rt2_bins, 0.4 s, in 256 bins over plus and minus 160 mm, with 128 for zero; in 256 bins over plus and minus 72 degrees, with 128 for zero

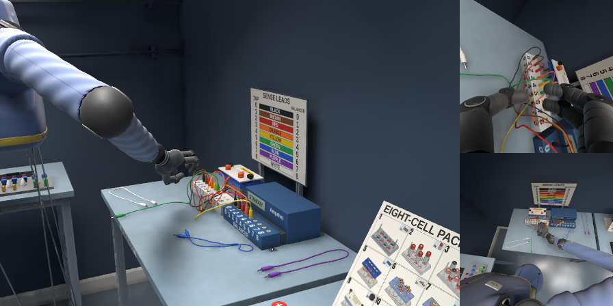R 649 -176 159, 66 54 -53, 72 -26 64, 22, tips 0 -23 159, 15 21 160, -15 21 160. Base. Camera 88 -1854 690, 39 89 -25, 91 -41 -2

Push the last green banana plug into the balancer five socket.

0 94 134 136 76 126 171 218 128 128 128 128 128 128 128 128 128 128 128 128
